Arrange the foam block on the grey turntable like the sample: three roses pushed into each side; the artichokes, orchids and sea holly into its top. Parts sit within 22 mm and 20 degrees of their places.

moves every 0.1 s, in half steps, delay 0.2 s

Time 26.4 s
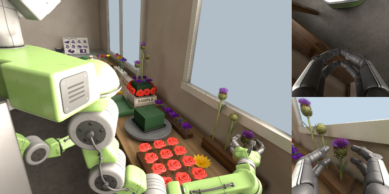C524 R616624421546500589589500454050t518467647i518533647m482533647r482467647e511633360 L450708470523597504412519545000t518507646i518494646m482494646r482507646e388635408

R504498512t500505500i500495500m500495500r500505500
Rt500505500i500495500m500499500r500499500
Rt500505500i500495500m500501500r500499500 Li500504498r500496498
Rt500502499i500496499m500495499r500505499
Rt500506498i500491497m500489497r500511498
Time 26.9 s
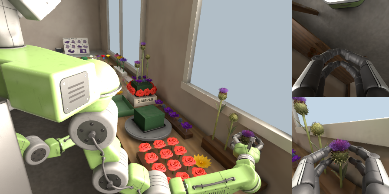C524 R617624424546500589589500454039t518473647i518528647m482529647r482471646e512632361 L450708470523597504412519545000t518507646i518494646m482494646r482507646e388635408

Ri500490497m500488497r500511498
Rm500490498r500509498
hold
Lt500498499i500503499
R497496500
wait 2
R496476498
R496454498
R497442500
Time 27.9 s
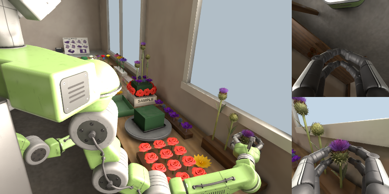C524 R617622424546500589589500454037t518474646i518527646m482528646r482472646e512632361 L450708470523597504412519545000t518507646i518494646m482494646r482507646e388635408

R497438500
R497436500t500507498i500490498m500489498r500510498
R493436500t500508498i500489497m500488497r500512497
R475438506502496499500t500509498i500487497m500487497r500513497
R451440514502490499500
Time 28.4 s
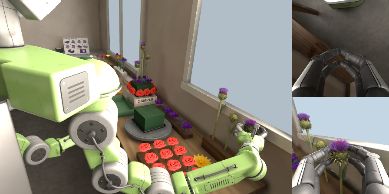C524 R617606425546500589589500454037t518474646i518527646m482528646r482472646e515628361 L450708470523597504412519545000t518507646i518494646m482494646r482507646e388635408

R423442524500484500500
R406440531499480498500
R395440539499478498500
R390440543500474500500
R390444545501470502500
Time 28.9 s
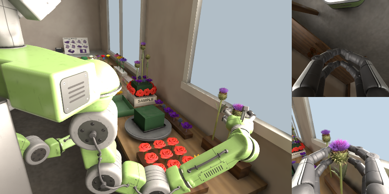C524 R597591432534500594594500466036t518474646i518527646m482528646r482473646e509628363 L450708470523597504412519545000t518507646i518494646m482494646r482507646e388635408

R392448552502468499500
R392456559502466499500
R395466566500462500500
R403482580500456500500 Lt500497499i500504499
R411500592500452500500
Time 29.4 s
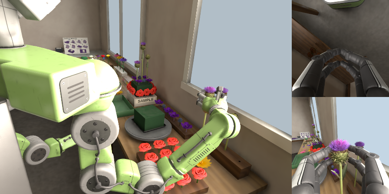C524 R565578449502500600600500498036t518474646i518527646m482528646r482473646e506626367 L450708470523597504412519545000t518507646i518494646m482494646r482507646e388635408

R414514597500456500500
R414518597500464500500 Li500504498
R409518593500472500500
R404514589500478500500
R402510586502486499500
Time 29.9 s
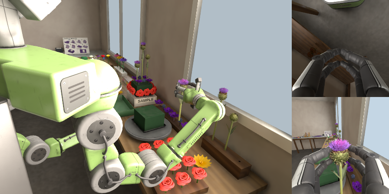C524 R544582472471500596596500529036t518474646i518527646m482528646r482473646e507623379 L450708470523597504412518545000t518507646i518494646m482494646r482507646e388635408

R407510583502490499500
R414510572 Lt500498499
R427506560500496500500
R442504547 Li500503499
R457502533
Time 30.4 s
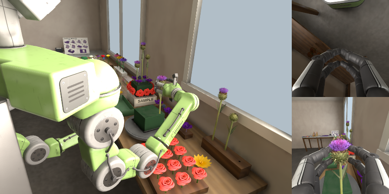C524 R521584493463500593593500537036t518474646i518527646m482528646r482473646e499625387 L449708470523597504412519545000t518507646i518494646m482494646r482507646e388635408

R476502515
R490500503
hold
hold
hold
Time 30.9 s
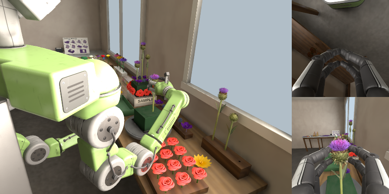C524 R516585497462500593593500538036t518474646i518527646m482528646r482473646e497625389 L450708470523597504412519545000t518507646i518494646m482494646r482507646e388635408

hold
R502508499501502502500
R504520499501504502500
R504528499
R500530500
R499532498 Lt500497499
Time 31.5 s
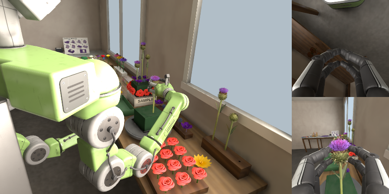C524 R517589498464499593593500536036t518474646i518527646m482528646r482473646e496627388 L450708470523597504412519545000t518507646i518494646m482494646r482507646e388635408

R496536498
R497538500
R500536500 Li500504498r500497498
R500530500
R500522500
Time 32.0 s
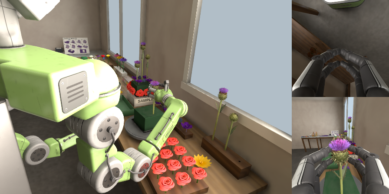C524 R517596498464499593593500536036t519474646i518527646m482528646r482473646e494629386 L449708470523597504413519545000t518507646i518494646m482494646r482507646e388635408

R497514500
hold
hold
hold
R499502498t500504499i500494499m500493499r500506499
R500500497t500501500i500499500m500499500r500501500 Li500503499
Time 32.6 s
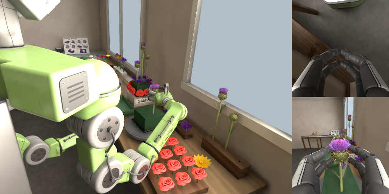C524 R517599498464499593593500536036t519474646i518527646m482528646r482473646e493630385 L450708470523597504412519545000t518507646i518494646m482494646r482507646e388635408

R499500496t500499500i500501500m500501500r500499500 Lt500498499
R499498496t500498500i500502500m500502500r500498500
R499498496t500498500i500502500m500502500r500498500
R501498492t500497500i500503500m500503500r500497500
R506500478t500491500i500508500m500508500r500492500
R513500463t500490500i500509500m500508500r500491500
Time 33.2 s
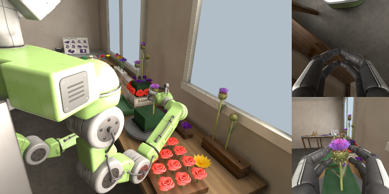C524 R517599496464499593593500536044t519470647i518530647m482531647r482469647e493630385 L449708470523597504412519545000t518507646i518494646m482494646r482507646e388635408

R524494448493500497500 Lr500496499
R539484437484502492500
R563472444470510482500i500502500
R588466454455524476500m500501500
R604484456456542477500
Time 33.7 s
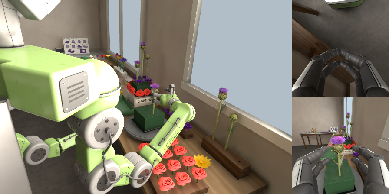C524 R527597484467513594594498533061t519461647i518538647m482538647r482461647e497628381 L449708470523597504413519545000t518507646i518494646m482494646r482507646e388635408

R612510456469558481500
R608532458483568483500e482522486 Le501498502
R602544460492572486500
R597556464501574487500
R595556463505574486500
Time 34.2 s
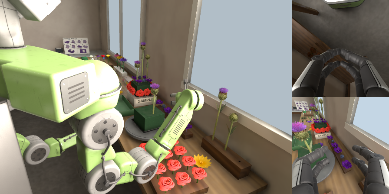C524 R557601473520538590598487484061t519461647i518539647m482539647r482461647e498626379 L449709470523597504412519545000t518507646i518494646m482494646r482507646e388635408

R589552455512574486500
R585542443518572484500
R576524428525566484500
R568508416531560482500
R549492415533546484500
